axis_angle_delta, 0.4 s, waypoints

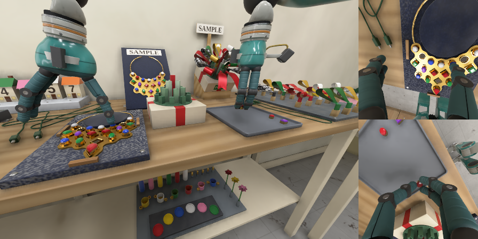R 477 -290 916, 0 0 -100, -84 55 0, 4, tips 0 -11 145, 12 10 147, -12 10 147. L 509 127 908, 0 20 -98, 2 -98 -20, 126, tips 0 76 146, 12 -74 147, -12 -74 147. Base. Head -16 23. Camera 192 -26 1008, 89 -26 -38, -28 -96 0

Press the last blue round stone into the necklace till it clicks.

right position: 0.7 10.4 1.6; rotation: 0.97 -0.23 -0.01 0.5; gripper: 0.0; thumb: 0.0 0.3 -0.1; index: 0.0 -0.2 -0.1; middle: 0.0 -0.1 -0.1
left position: 0.0 3.8 3.9; rotation: 1.00 0.02 0.06 2.8; thumb: 0.0 -0.1 0.0
base: 0.0 0.0 0.0
